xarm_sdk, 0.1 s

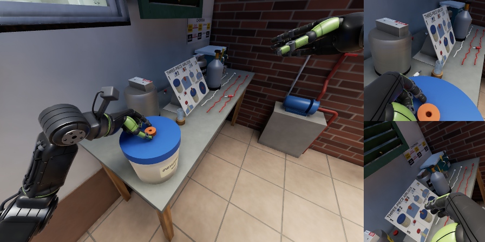R 469 -289 451, 44 79 -43, 88 -47 3, 96, tips 15 -12 123, 21 106 124, 4 106 125, -13 107 122, -28 104 102. L 448 74 208, 9 -66 -74, -99 -14 0, 29, tips 16 -16 124, 15 -77 125, 6 -44 69, -10 -42 60, -21 -39 55. Base. Head -5 38. Camera 107 -9 510, 78 -7 -62, -9 -100 0
right.set_servo_cartesian([468.7, -289.5, 451.2, 175.7, -64.6, 65.6])
right.set_gripper_position(850)
right.move_thumb(15.0, -12.1, 123.1)
right.move_index(21.1, 105.7, 124.2)
right.move_middle(4.0, 106.3, 125.3)
right.move_ring(-12.5, 106.7, 121.6)
right.move_little(-28.1, 104.4, 102.2)
left.set_servo_cartesian([448.1, 74.2, 208.0, 179.7, -42.0, -81.8])
left.set_gripper_position(261)
left.move_thumb(15.7, -16.0, 124.4)
left.move_index(15.2, -77.0, 125.3)
left.move_middle(6.4, -43.8, 68.8)
left.move_ring(-9.8, -42.1, 60.5)
left.move_little(-21.4, -39.0, 54.7)
base.move(0.0, 0.0, 0.0)
head.move(-5.1, 38.3)

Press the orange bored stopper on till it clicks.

right.set_servo_cartesian([468.7, -289.5, 451.2, 175.7, -64.6, 65.7])
right.move_thumb(14.9, -12.0, 123.1)
left.set_servo_cartesian([447.9, 74.2, 214.1, 179.7, -42.0, -81.8])
left.set_gripper_position(256)
left.move_thumb(14.8, -16.7, 124.4)
left.move_index(15.2, -77.3, 125.3)
left.move_middle(6.4, -43.7, 73.4)
left.move_ring(-9.8, -39.5, 63.2)
left.move_little(-21.1, -39.3, 56.0)
base.move(-0.2, 0.0, 0.0)
